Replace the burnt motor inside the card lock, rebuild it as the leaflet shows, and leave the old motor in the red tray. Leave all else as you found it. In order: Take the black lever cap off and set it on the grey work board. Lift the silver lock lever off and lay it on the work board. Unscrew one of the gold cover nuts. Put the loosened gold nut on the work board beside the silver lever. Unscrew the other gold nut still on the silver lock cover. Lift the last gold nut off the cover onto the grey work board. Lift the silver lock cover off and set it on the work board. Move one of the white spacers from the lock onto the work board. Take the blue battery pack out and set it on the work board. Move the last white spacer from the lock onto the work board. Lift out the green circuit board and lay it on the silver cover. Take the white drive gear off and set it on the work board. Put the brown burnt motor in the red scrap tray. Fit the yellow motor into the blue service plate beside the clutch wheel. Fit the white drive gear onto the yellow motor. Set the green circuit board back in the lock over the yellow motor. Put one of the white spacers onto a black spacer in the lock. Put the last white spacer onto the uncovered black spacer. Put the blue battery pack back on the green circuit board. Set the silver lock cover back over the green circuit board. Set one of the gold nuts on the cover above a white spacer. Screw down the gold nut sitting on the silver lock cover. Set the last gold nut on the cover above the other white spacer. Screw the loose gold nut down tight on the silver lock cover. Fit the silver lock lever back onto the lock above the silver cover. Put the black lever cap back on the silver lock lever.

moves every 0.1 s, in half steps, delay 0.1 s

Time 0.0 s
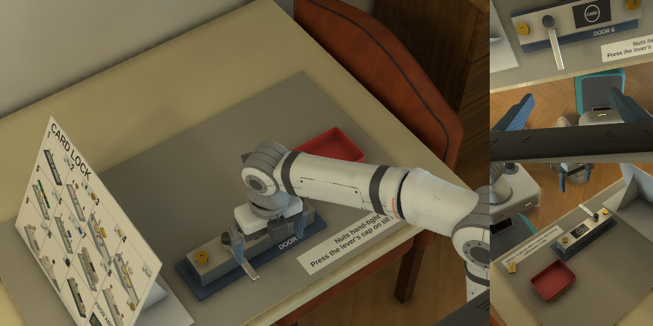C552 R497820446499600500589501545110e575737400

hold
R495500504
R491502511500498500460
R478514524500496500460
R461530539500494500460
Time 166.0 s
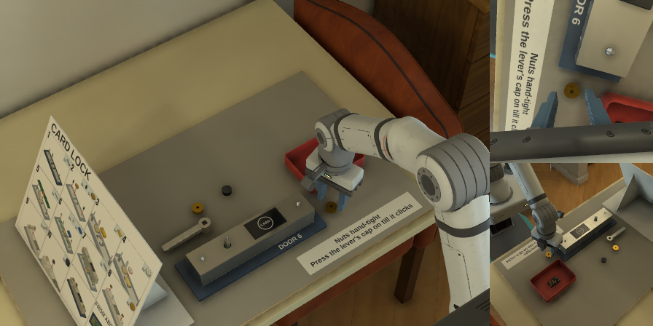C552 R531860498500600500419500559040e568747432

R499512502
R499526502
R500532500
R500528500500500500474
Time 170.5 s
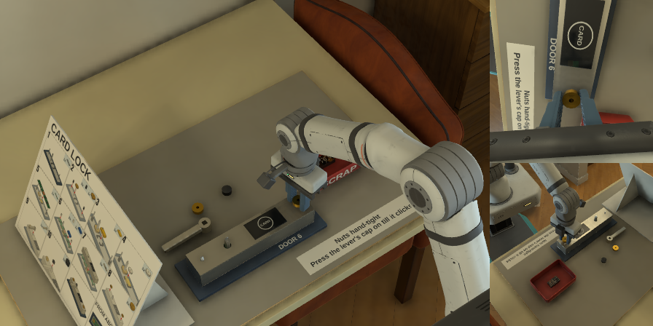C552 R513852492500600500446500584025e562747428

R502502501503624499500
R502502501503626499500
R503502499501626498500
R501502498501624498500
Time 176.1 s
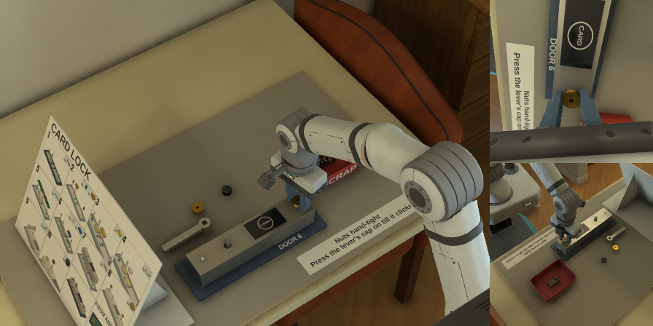C552 R513852492500600500436500577025e562747428

R502500501501626498500
R503500499501626498500
R503500499501624498500
R503500499501624498500
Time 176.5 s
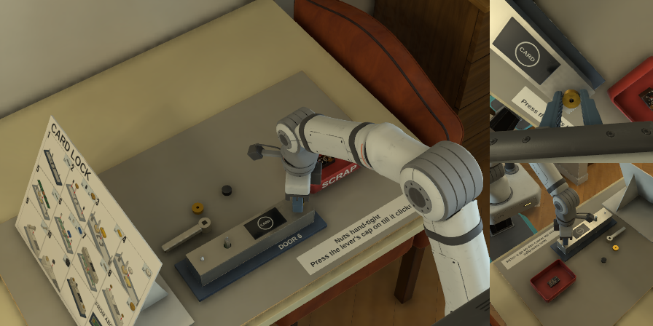C552 R513852492500600499531501595025e562747428

R503500499502626497500
R501500498502626497500
R501500498502624497500
R501500498501624498500
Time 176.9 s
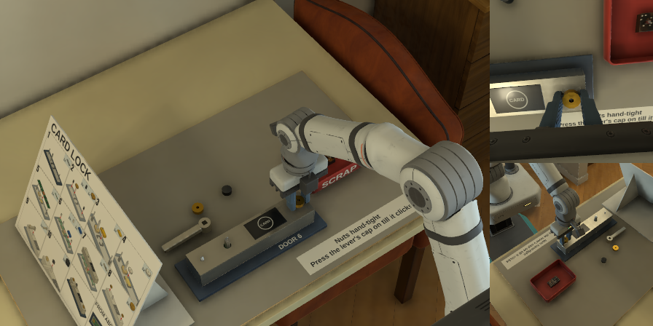C552 R513852492500600500594500535025e562747428

R501500498501624498500
R501500498501624498500
R501500498501624498500
R501500498501626498500
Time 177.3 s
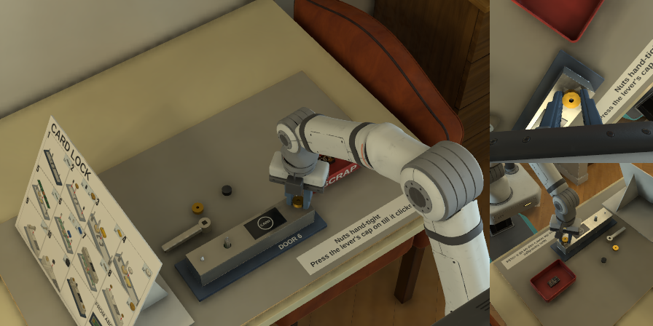C552 R513852492500600500586500449025e562747428

R501500498501626498500
R501500498501624498500
R500500500501624498500
R500500500501624498500
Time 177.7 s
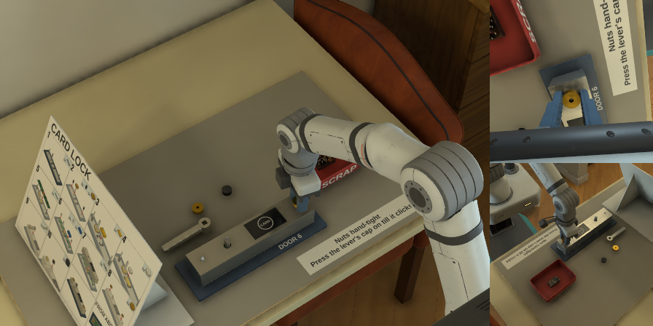C552 R513852492500600500525500403025e562747428

R500500500501618498500
R500500500501576498500
hold
hold
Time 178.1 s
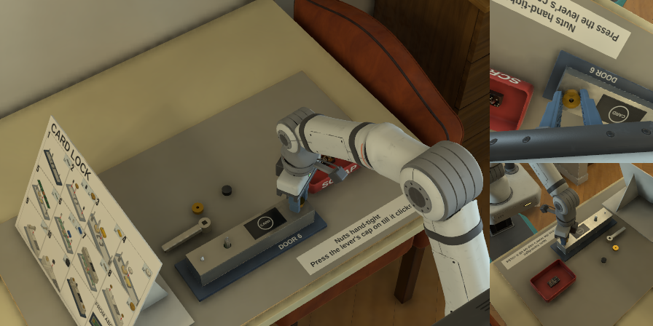C552 R513852492500600499451499413025e562747428

hold
R500500500500484500510
R500500500500464500508
R500500500500428500500
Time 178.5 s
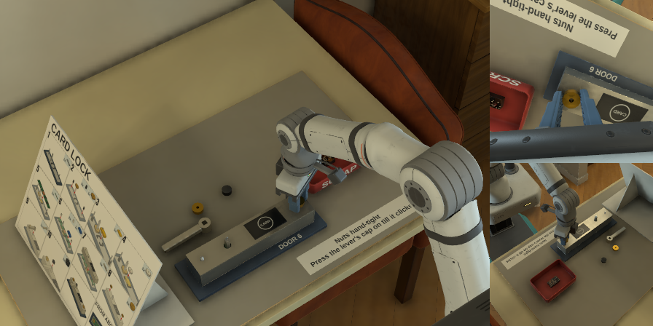C552 R513852492500600499456499410031e562747428

R500500500500396500500
R500500500499378502500
R500500500499376502500
R500500500499376502500
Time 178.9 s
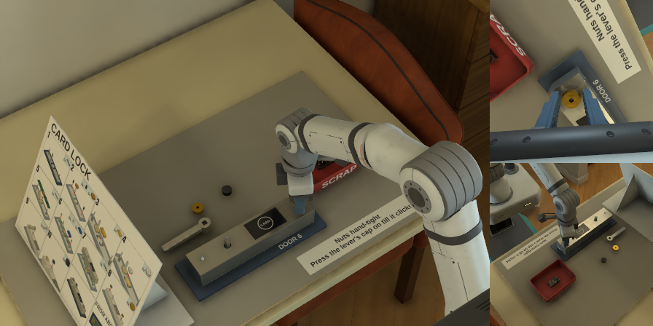C552 R513852492500600500517500401033e562747428

R500500500500376500500
R500500500500376500500
R500498500498374499500
R500498500497374501500
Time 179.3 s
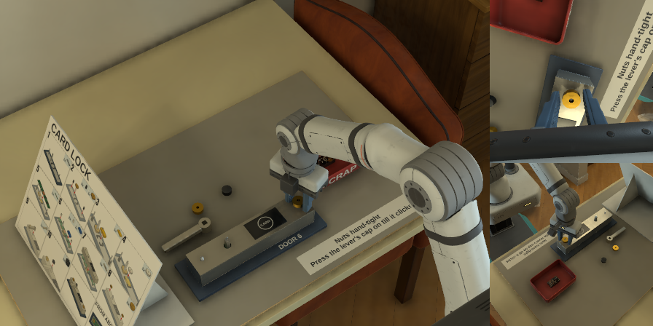C552 R513852492500600500592500461033e562747428

R500500500497376501500
R501500498499376502500
R501500498500376500500
R500500500500376500500
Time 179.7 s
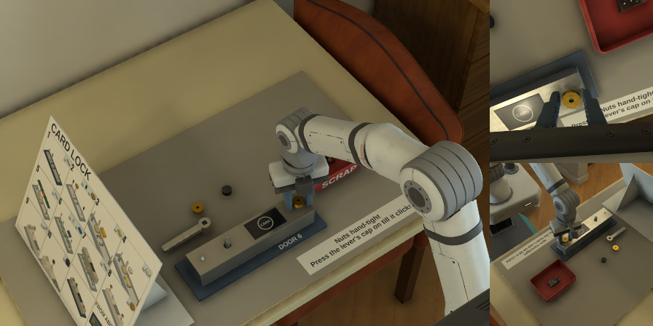C552 R513852492500600500588500548033e562747428

R500500500497376501500
R500500500497374501500
R500498500499374502500
R500498500500376500500
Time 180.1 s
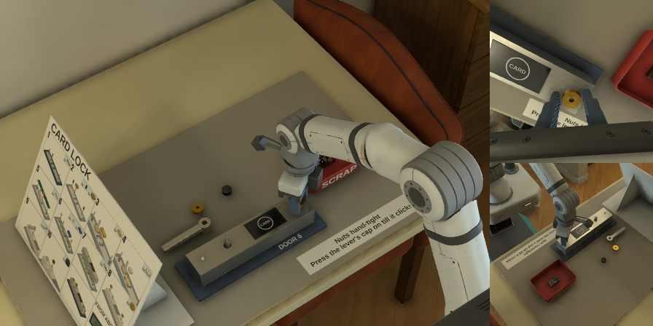C552 R513852492500600500528500596033e562747428

R500500500500376500500
R500500500499376502500
R500500500497376501500
R500500500500376500500
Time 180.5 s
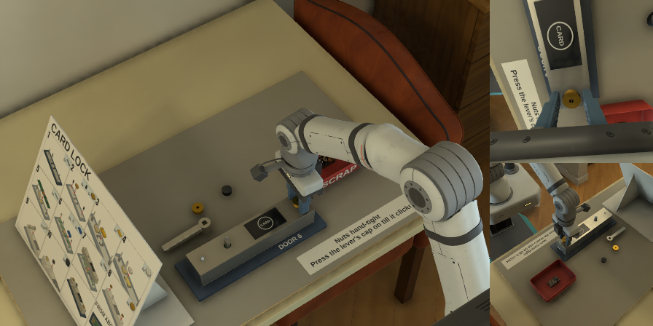C552 R513852492500600500443500582033e562747428

R500500500500374500500
R501498498499374502500
R500498500497386501482
R500500500500442500500
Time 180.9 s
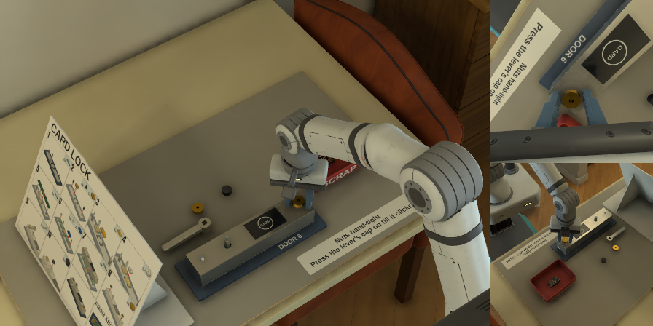C552 R513852492500600500400500506033e562747428

R500500500500506500500
R500500500500568500500
R500500500500606500500
R500500500503622499500
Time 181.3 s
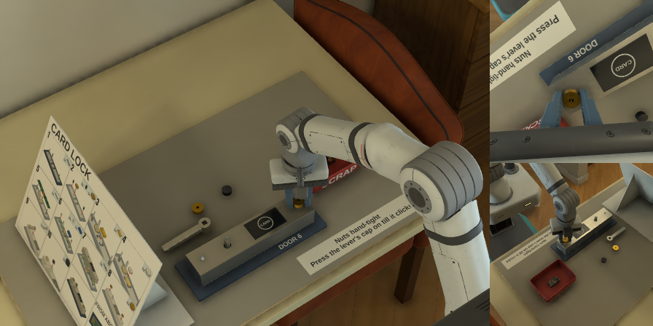C552 R513852492500600500400500500025e562747428

R500500500503624499500
R500500500501624498500
R500500500500624500500
R500500500501624498500
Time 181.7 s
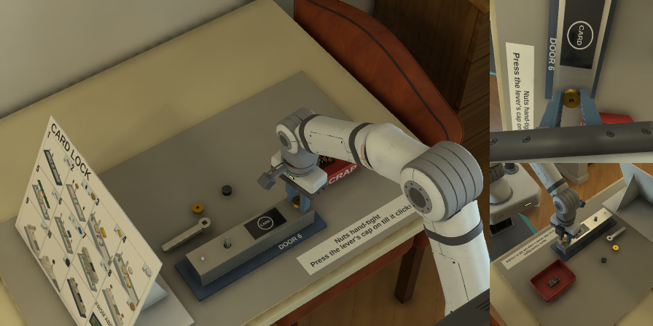C552 R513852492500600500445500584025e562747428

R500500500501624498500
R500500500501626498500
R500500500503626499500
R500500500503624499500
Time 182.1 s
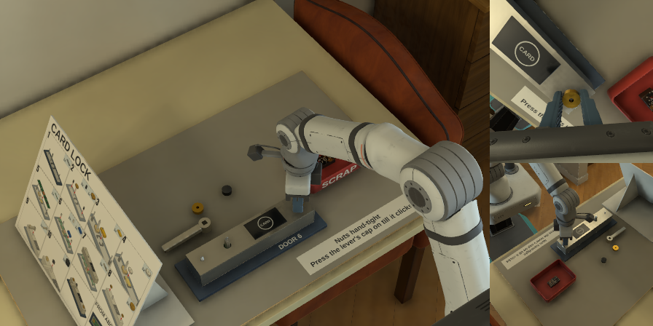C552 R513852492500600500520500598025e562747428

R500500500503624499500
R500500500501626498500
R500500500501626498500
R500500500501624498500
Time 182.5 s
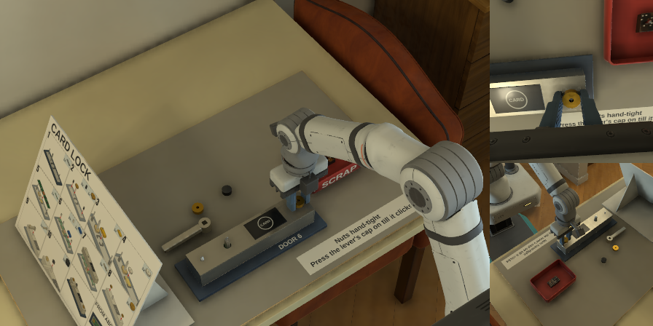C552 R513852492500600500594500535025e562747428

R500500500501624498500
R500500500502624497500
R500500500502624497500
R501500498501624498500
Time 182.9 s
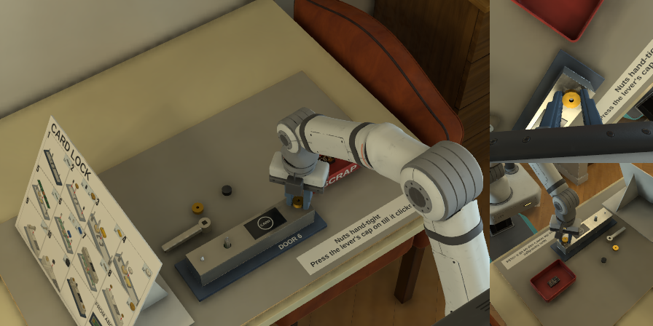C552 R513852492500600500591500459025e562747428

R501500498501626498500
R500500500501626498500
R500500500501624498500
R500500500501624498500
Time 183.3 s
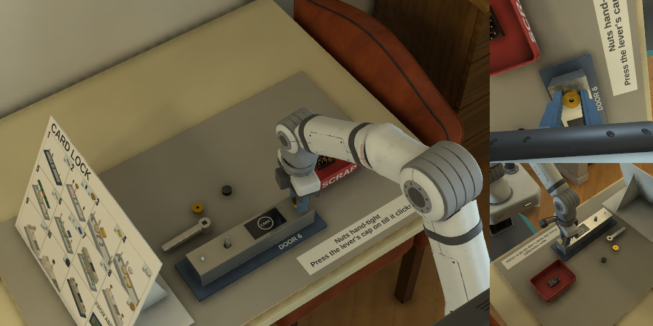C552 R513852492500600500525500403025e562747428

R500500500503616499500
R500500500503576499500
hold
R500500500500506500500
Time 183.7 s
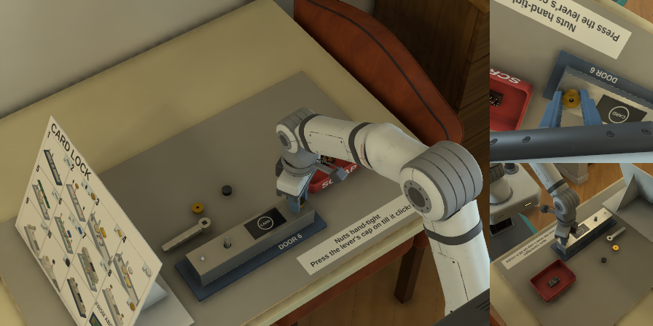C552 R513852492500600499450500414025e562747428

hold
hold
R500500500500484500510
R500500500500462500508
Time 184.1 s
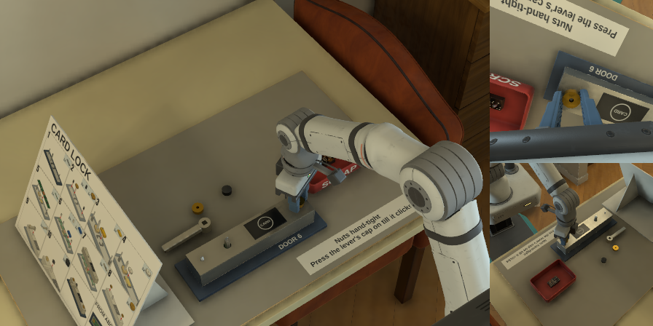C552 R513852492500600499449500414025e562747428

R500500500500426500500
R500500500500396500500
R500500500499380502500
R500500500497376501500
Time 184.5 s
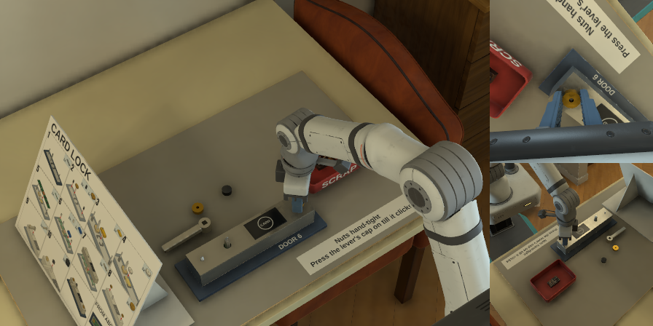C552 R513852492501600500495500400025e562747428

R500500500497374501500
R500500500497374501500
R501500498499376502500
R501500498500376500500
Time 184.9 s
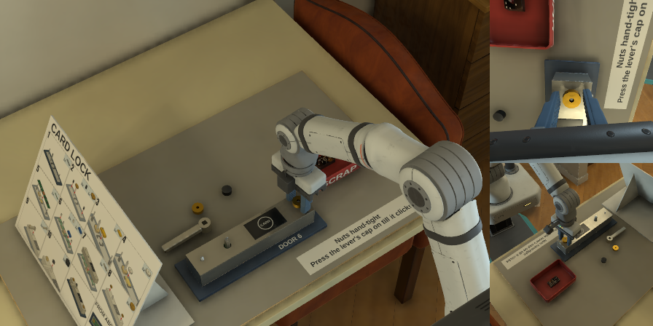C552 R513852492501600500575499434033e562747428

R500500500500376500500
R499500502497374501500
R500500500497374501500
R500500500499376502500
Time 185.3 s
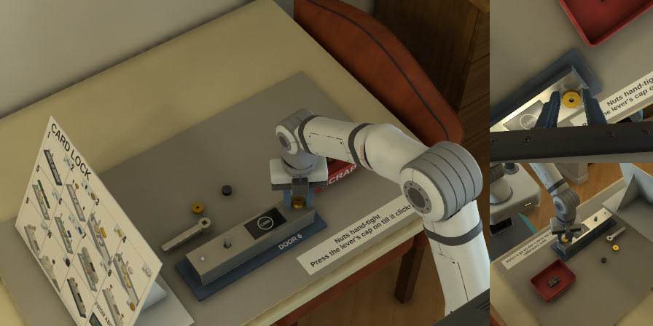C552 R513852492500600500596500528033e562747428

R501498498499376502500
R500498500500376500500
R500500500500376500500
R500500500500376500500
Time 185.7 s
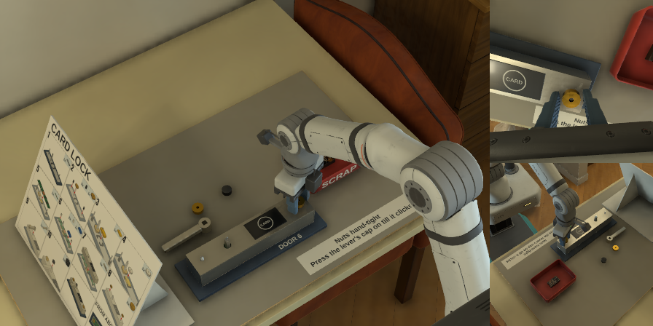C552 R513852492500600500539500592033e562747428

R502500501497374501500
R500500500497374501500
R500500500499376502500
R500500500500376500500
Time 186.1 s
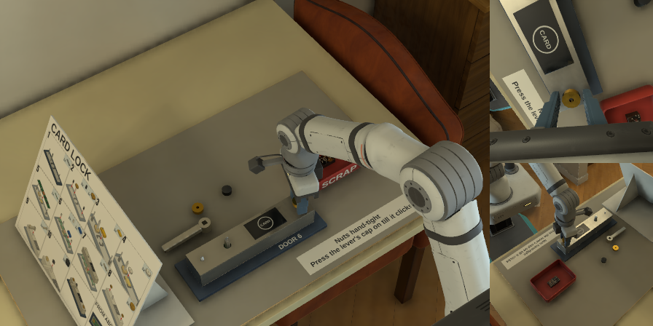C552 R513852492500600500452501588033e562747428

R500498500500376500500
R498500499499376502500
R501500498499376502500
R503500499500386500481
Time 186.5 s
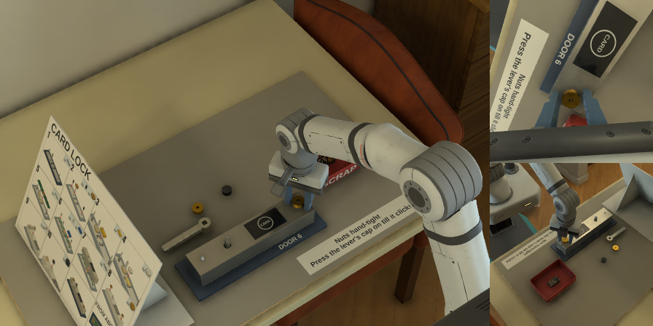C552 R513852492500600500404500529033e562747428

R500498500500440500500
R500498500500506500500
R500498500500568500500
R500498500500604500500
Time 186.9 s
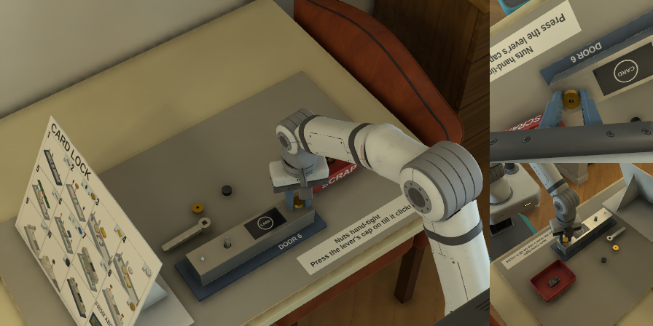C552 R513852492500600500401500485025e562747428

R500498500501622498500
R502498501501624498500
R502498501501624498500
R502498501501626498500
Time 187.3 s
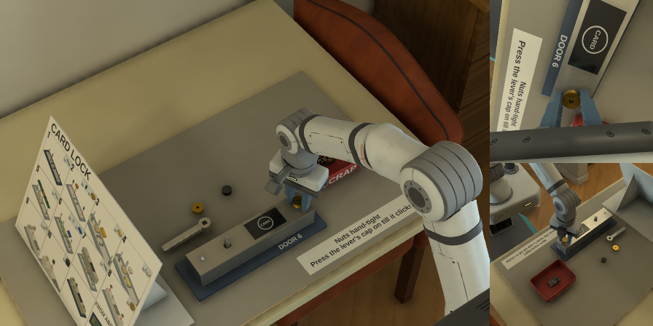C552 R513852492500600500428500569024e562747428

R502498501501626498500
R502498501501624498500
R503498499501624498500
R503498499501624498500
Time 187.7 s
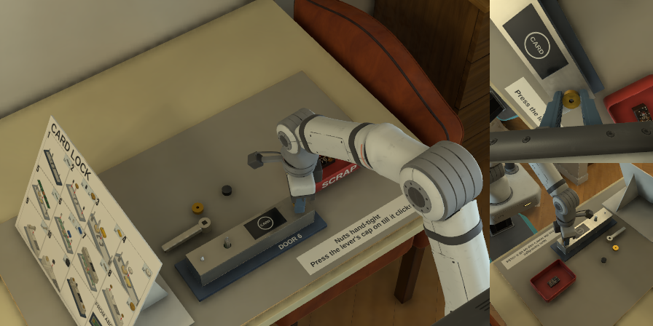C552 R513852492500600500498500600024e562747428

R503498499501624498500
R503498499501626498500
R501498498501626498500
R501500498501624498500
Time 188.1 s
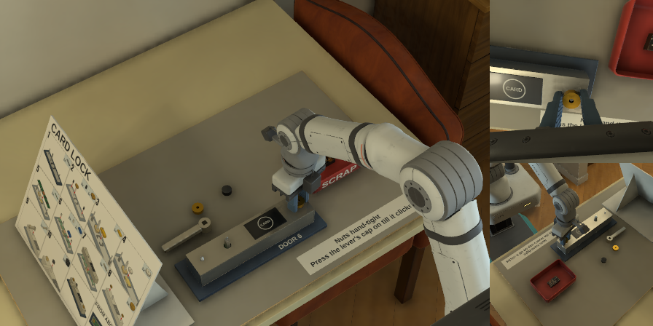C552 R513852492500600500577500564024e562747428

R501500498501624498500
R501500498501624498500
R501500498501624498500
R501500498501624498500
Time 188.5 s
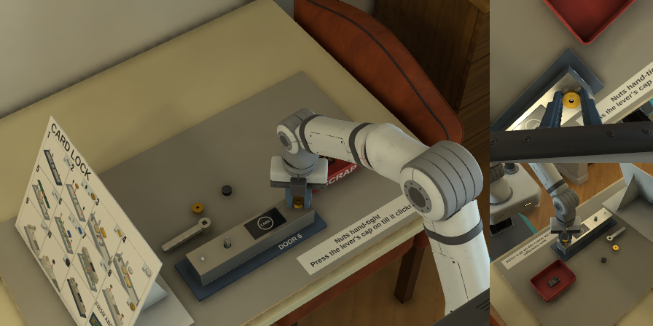C552 R513852492500600500595500469024e562747428

R501500498501626498500
R501500498501626498500
R501500498501624498500
R500500500501624498500
